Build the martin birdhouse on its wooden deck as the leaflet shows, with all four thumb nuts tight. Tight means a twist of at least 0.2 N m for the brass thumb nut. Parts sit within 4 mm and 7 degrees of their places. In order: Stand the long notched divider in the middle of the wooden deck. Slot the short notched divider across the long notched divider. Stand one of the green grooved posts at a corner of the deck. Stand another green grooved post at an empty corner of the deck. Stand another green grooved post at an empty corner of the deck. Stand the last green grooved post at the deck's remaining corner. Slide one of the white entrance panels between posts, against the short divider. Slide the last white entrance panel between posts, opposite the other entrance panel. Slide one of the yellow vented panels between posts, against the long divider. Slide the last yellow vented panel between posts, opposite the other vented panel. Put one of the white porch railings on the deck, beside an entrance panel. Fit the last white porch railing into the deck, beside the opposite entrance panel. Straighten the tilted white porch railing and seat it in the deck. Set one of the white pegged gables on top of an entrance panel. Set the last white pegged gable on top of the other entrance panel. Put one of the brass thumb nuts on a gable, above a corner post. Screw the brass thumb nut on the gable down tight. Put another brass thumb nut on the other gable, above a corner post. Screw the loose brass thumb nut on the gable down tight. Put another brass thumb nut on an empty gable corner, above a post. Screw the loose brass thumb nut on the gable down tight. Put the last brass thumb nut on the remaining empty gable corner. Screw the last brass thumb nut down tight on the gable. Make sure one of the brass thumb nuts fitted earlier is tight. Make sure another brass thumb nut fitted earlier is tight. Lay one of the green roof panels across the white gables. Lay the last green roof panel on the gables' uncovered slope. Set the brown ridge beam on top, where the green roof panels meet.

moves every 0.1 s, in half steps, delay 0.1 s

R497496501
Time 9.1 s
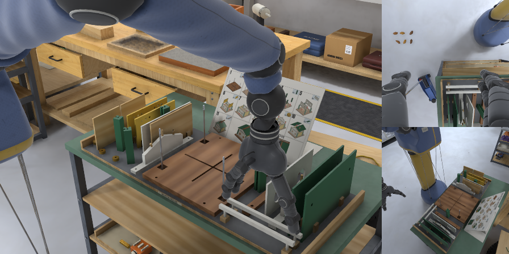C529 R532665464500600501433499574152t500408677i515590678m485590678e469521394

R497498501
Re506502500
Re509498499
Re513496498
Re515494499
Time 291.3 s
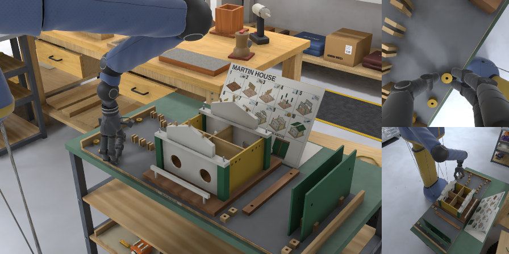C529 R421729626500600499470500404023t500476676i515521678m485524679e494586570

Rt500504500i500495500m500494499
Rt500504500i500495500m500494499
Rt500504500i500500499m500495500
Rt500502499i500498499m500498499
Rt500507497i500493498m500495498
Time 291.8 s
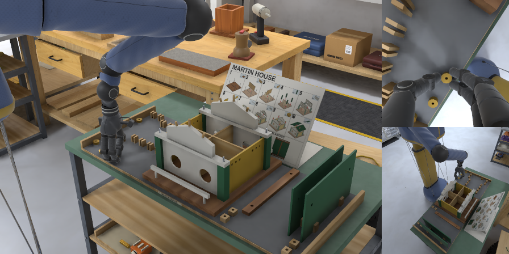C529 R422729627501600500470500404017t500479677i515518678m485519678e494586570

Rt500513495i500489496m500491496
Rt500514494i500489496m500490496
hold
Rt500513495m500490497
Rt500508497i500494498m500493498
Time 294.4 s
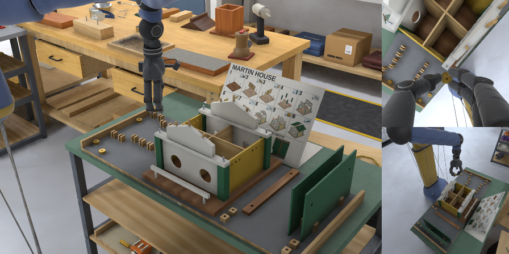C529 R466674606501600500487500401013t500481676i515516678m485518678e511540522

R500556500e504538508
R496536499
R496520499
R494508498t500511496i500492497m500490496
R496502499t500508497i500494498m500492497
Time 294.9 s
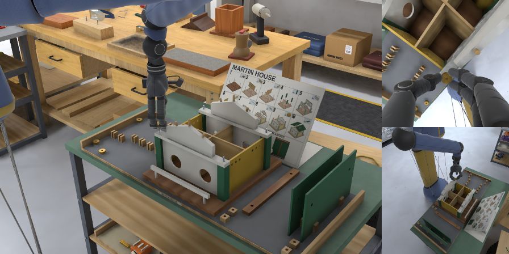C529 R467684606501600499487499401013t500481676i515516678m485518678e511546523

hold
R497498501t500509497
hold
hold
hold
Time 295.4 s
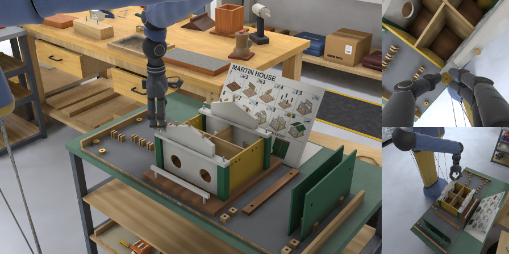C529 R467684606501600499487500401014t500480676i515516678m485518678e511546524

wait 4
R496502501
R496506501
R496508501
R496506501
hold
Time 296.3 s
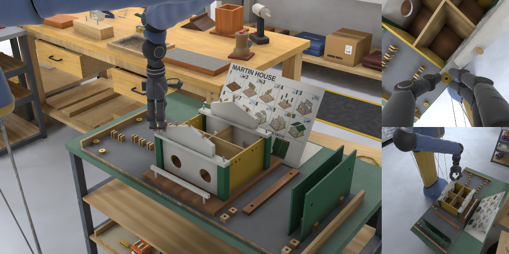C529 R466686607501600499487500401014t500480676i515516678m485518678e511548524

hold
hold
R497502501
R497506501499500497500
R497508501499500496500
R497508501499506496500
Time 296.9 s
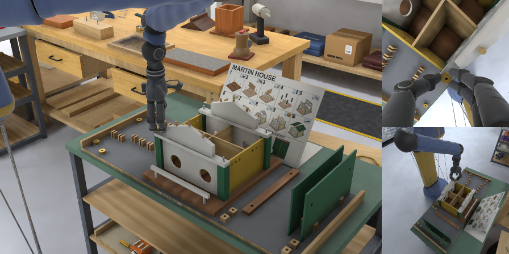C529 R467688607503600499487499401014t500481676i515516678m485518678e511549526

R498506499499540497500
R499500497499576497500t500510496i500493498m500491497e500514500
R499500497499594497500t500512495i500492497m500490496
R499500497498596499500t500513495i500491497m500489497
R499500497500596500500
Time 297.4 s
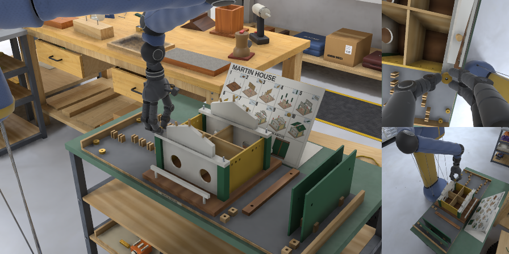C529 R467689606502600496429499430013t500481676i515516678m485518677e511553525

R497500497500596500500
R497500497498598499500m500488496e503516486
R495500496498598499500
R494500498498584499500
R496500499500546500500
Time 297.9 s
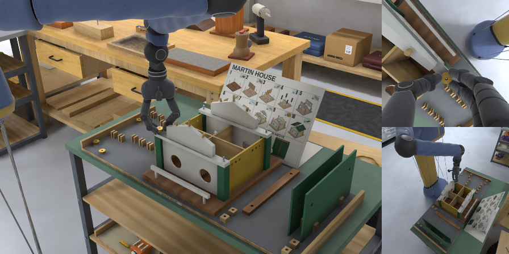C529 R467689606499600496401499511013t500481676i515515678m485518678e512558521

R496500499
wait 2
Rt500508497i500495498m500493498
Rt500501500i500499500m500499500
Rt500499500i500501500m500501500
Rt500498500i500503500m500503500
Rt500497500i500504500m500504500
hold
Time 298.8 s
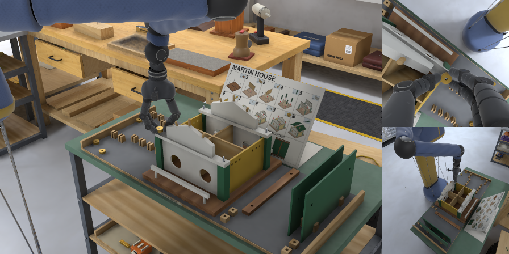C529 R467689606499600496401499516017t500478676i515517678m485520678e512559521

Rt500498500
Ri500504500
R498496499501486498500
R499496502505452498500e503486492
R501496504509422499500m500501500
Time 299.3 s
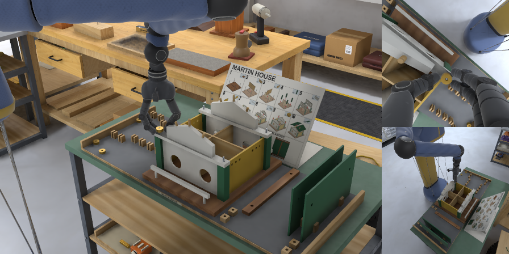C529 R467689606500600498400500499024t500476676i515522678m485522678e512557521

R499494504506408500500t500499500
R497496503502406501500
R494498504500404500500e498482518
R494498504498404499500
R494496504501404498500e498480512
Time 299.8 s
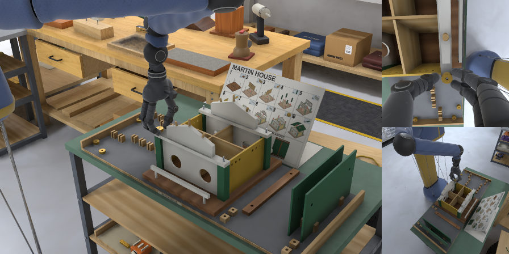C529 R467688607501600499439500421025t500475676i515523678m485523678e512552523

R493500502500404500500t500502500i500498500m500498500
R496494501500430500500t500505500i500495500m500495500
R496494501500468500500
R496498499500522500500t500505500i500495500m500500499e501502498
R500498500500570500500t500501499i500499499m500499499
